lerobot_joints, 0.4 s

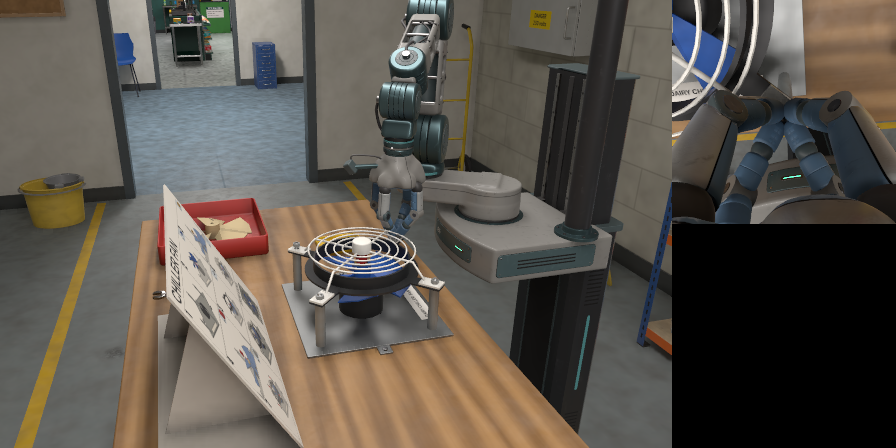R joints 34 -90 -15 140 0 54 -163, 324 92 122, 0 0 -100, -78 -63 0, 6, tips 0 -12 158, 13 0 158, 0 13 158, -13 0 158. Torso joints 597. Base. Camera 723 1159 597, -23 -90 -38, -97 25 -1
{"j1.pos": 33.9, "j2.pos": -89.9, "j3.pos": -14.6, "j4.pos": 140.2, "j5.pos": 0.4, "j6.pos": 54.3, "j7.pos": -163.4, "grip.pos": 4, "thumb_x.pos": 0.0, "thumb_y.pos": -12.4, "thumb_z.pos": 157.5, "index_x.pos": 12.6, "index_y.pos": 0.0, "index_z.pos": 158.2, "middle_x.pos": 0.0, "middle_y.pos": 12.8, "middle_z.pos": 157.7, "ring_x.pos": -12.6, "ring_y.pos": 0.0, "ring_z.pos": 157.8, "t1.pos": 596.5, "forward.pos": 0.0, "left.pos": 0.0, "turn_left.pos": 0.0}

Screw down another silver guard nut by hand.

{"j1.pos": 40.4, "j2.pos": -96.2, "j3.pos": -9.6, "j4.pos": 136.5, "j5.pos": 0.5, "j6.pos": 53.2, "j7.pos": -110.3, "grip.pos": 3, "thumb_x.pos": 0.0, "thumb_y.pos": -11.4, "thumb_z.pos": 156.9, "index_x.pos": 11.5, "index_y.pos": 0.0, "index_z.pos": 157.7, "middle_x.pos": 0.0, "middle_y.pos": 12.2, "middle_z.pos": 156.9, "ring_x.pos": -12.4, "ring_y.pos": 0.0, "ring_z.pos": 157.3, "t1.pos": 597.2, "forward.pos": 0.0, "left.pos": 0.0, "turn_left.pos": 0.0}
